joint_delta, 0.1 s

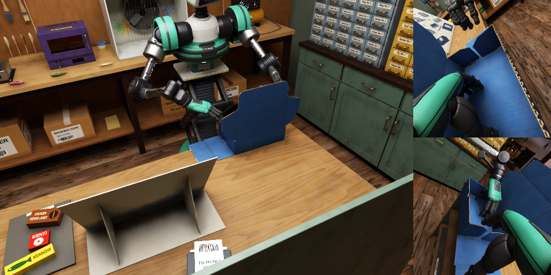R joints 39 39 -18 96 82 -80 -46, 527 -180 897, 7 17 -98, 35 92 18, 96, tips 15 -12 123, 21 100 126, 4 106 125, -12 107 121, -28 104 102. L joints 60 13 -41 60 68 -74 -53, 603 31 816, 2 -1 -100, -22 98 -2, 83, tips 15 4 124, 21 -94 126, 4 -94 125, -13 -97 122, -27 -96 107. Torso joints 230. Base. Camera 1536 -544 1584, -77 27 -58, 37 93 -6

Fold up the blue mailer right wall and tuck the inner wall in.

R389535568600488581573500t501500500i500505498m500500500r500500500l500500500 L496494496478498507486498t500497501i500499500m500500501r500500500l500499500 T499 B500500500
